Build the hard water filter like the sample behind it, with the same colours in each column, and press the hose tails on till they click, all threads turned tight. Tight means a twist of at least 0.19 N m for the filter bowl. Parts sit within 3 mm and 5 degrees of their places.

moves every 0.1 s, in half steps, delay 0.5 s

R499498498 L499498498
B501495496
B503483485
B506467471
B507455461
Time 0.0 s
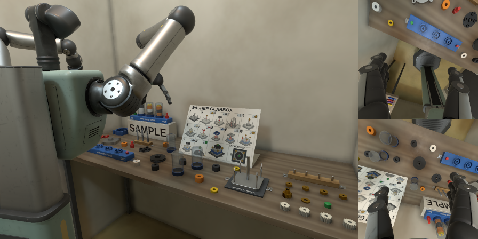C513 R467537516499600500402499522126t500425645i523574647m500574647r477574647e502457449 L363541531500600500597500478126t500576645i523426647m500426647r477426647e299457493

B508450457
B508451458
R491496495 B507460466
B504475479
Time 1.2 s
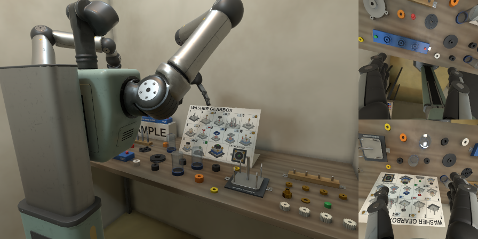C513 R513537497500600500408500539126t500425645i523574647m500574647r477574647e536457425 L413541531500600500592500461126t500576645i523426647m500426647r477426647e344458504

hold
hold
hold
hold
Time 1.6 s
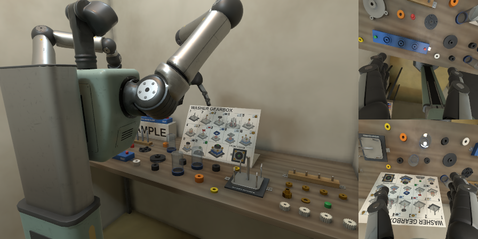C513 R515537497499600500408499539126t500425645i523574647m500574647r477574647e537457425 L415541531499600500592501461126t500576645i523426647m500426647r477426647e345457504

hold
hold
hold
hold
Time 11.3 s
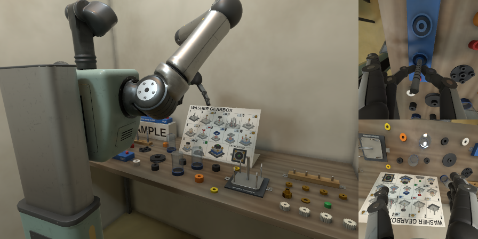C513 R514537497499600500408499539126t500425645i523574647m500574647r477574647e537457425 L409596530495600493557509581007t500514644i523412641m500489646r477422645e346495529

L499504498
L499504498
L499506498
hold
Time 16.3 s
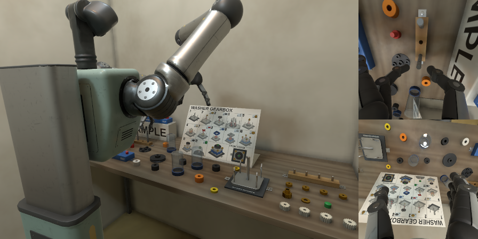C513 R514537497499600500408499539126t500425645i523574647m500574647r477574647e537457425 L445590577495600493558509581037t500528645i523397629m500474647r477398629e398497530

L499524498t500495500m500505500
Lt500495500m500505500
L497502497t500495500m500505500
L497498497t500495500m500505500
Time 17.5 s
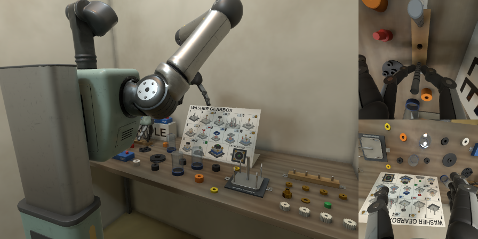C513 R514537497499600500408499539126t500425645i523574647m500574647r477574647e537457425 L445606577495600493558509581009t500514645i523398629m500488647r477398629e399507531

L452446468i500507504r500506504
L430458453498498501500i500507504
L417468448i500507504r500503502
L416470444i500507504r500504503
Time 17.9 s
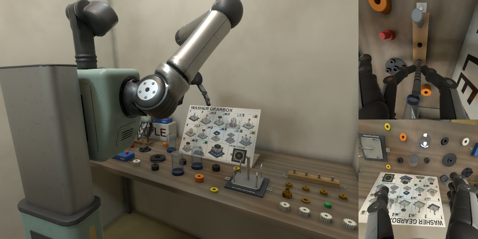C513 R514537497499600500408499539126t500425645i523574647m500574647r477574647e537457425 L445599577495600493558509581007t500514645i523405635m500489646r477404635e398504531

L418474443i500507504
L417474442r500501501
L420476443i500504502r500498499e413482480
L418478445e416484475
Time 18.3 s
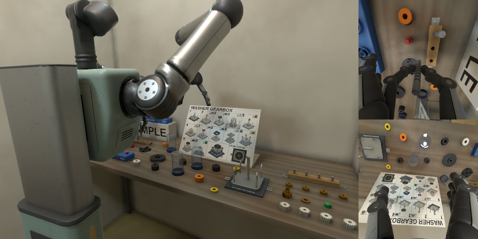C513 R514537497499600500408499539126t500425645i523574647m500574647r477574647e537457425 L433588569495600493557509582007t500513645i523413640m500489646r477411640e383494532

L418484443
L420498445
L428528452
L443554463498500501500
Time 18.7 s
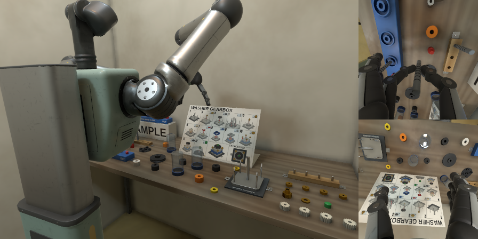C513 R514537497499600500408499539126t500425645i523574647m500574647r477574647e537457425 L415583557495600494557508581007t500513645i523420645m500489646r477413642e359489530

L468558476
L486550488
L498528496
L501506497
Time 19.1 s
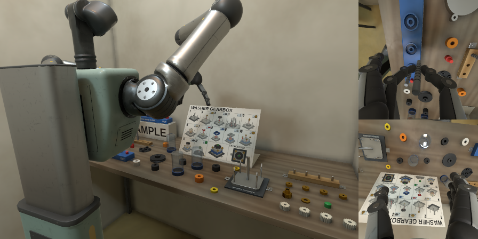C513 R514537497499600500408499539126t500425645i523574647m500574647r477574647e537457425 L397582546495600494557508581007t500513645i523422645m500489646r477411640e339488524

hold
hold
L499498498
hold
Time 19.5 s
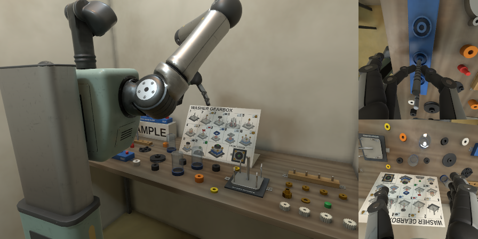C513 R514537497499600500408499539126t500425645i523574647m500574647r477574647e537457425 L391594542495600492558509581007t500513645i523422645m500489646r477411640e331495523

hold
L502498499
hold
hold
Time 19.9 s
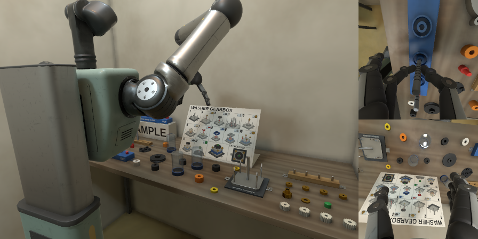C513 R514537497499600500408499539126t500425645i523574647m500574647r477574647e537457425 L391594542495600493557509581007t500513645i523422645m500489646r477411640e331495523

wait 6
L499500498502500499500
L498504496506500498500
L498508496506500498500
L498508496
L499506498502500499500
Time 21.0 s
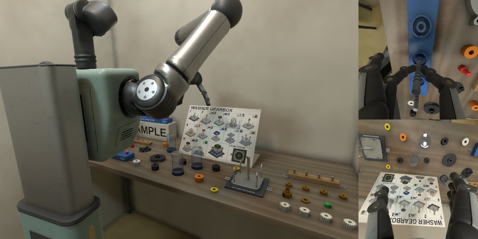C513 R514537497499600500408499539126t500425645i523574647m500574647r477574647e537457425 L391594542495600493557509581007t500513645i523422645m500489646r477411640e332495523

L501504497e507494501
L501504497e505496502
L501502497
L501502497
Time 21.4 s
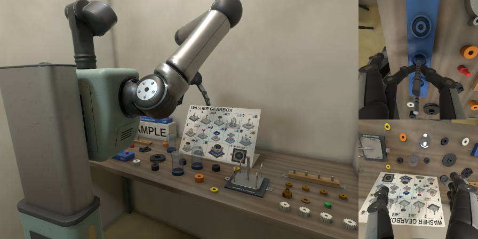C513 R514537497499600500408499539126t500425645i523574647m500574647r477574647e537457425 L391595542496600495558506582007t500513645i523422645m500489646r477411640e330496523

L501502497
L499504498
L499504498
L499504498
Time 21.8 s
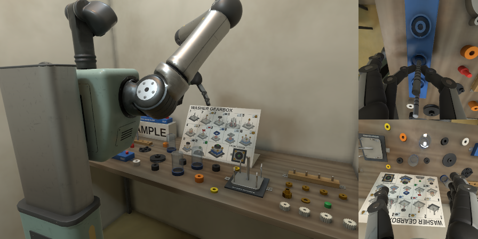C513 R514537497499600500408499539126t500425645i523574647m500574647r477574647e537457425 L391596542497600496558505582007t500513645i523422645m500489646r477411640e330496523

L499506498
hold
L499502498
hold
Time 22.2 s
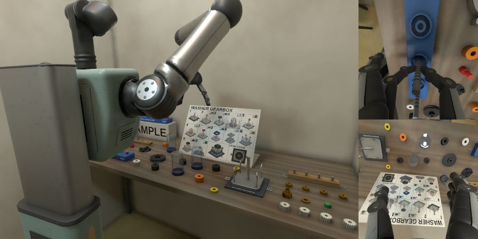C513 R514537497499600500408499539126t500425645i523574647m500574647r477574647e537457425 L391597542497600496558505582007t500513645i523422645m500489646r477411640e331496523

hold
L501498497500498500500t500493497m500510497
Lt500497499m500504499
L499500498t500501500m500500499
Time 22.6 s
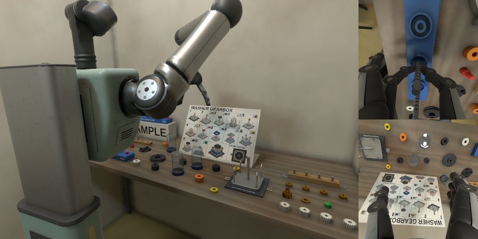C513 R514537497499600500408499539126t500425645i523574647m500574647r477574647e537457425 L391599542497600496558505582007t500513645i523422645m500489646r477411640e331497523

Lm500500499
Lt500501500m500500499
Lt500501500m500499500
Lt500503500m500497500
Lt500507499i500493496m500493500r500496497
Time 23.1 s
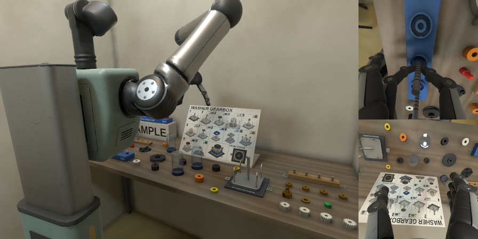C513 R514537497499600500408499539126t500425645i523574647m500574647r477574647e537457425 L392599542497600496557505582007t500513645i523422645m500488647r477411640e331497523

Lt500510499i500486492m500491500r500493495
Lt500510500i500486492m500490500r500493494
Li500487491r500492494
Li500488491
hold
